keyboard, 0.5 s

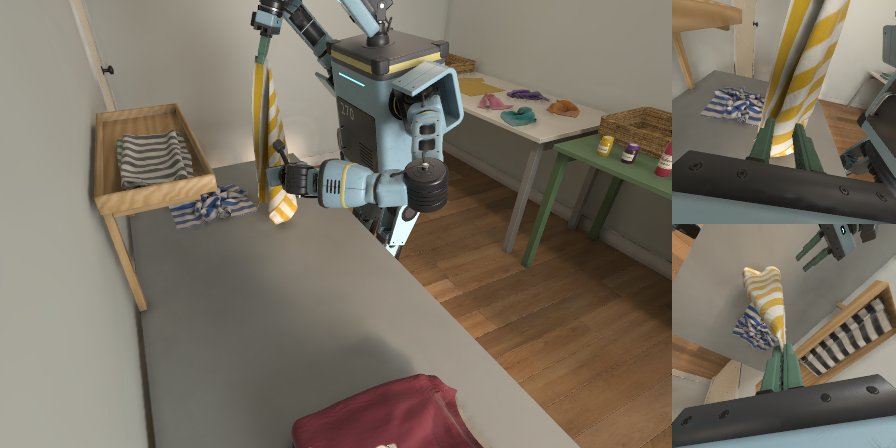R -212 248 1206, -29 95 -12, -10 -16 -98, 2. L -170 526 1067, -38 30 87, 91 -1 41, 25. Base. Camera 1611, 0 56 83, 100 0 0

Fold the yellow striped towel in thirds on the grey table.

R> a3 r2 s1 k6 e20 l3 x2 L> d4 s1 q2
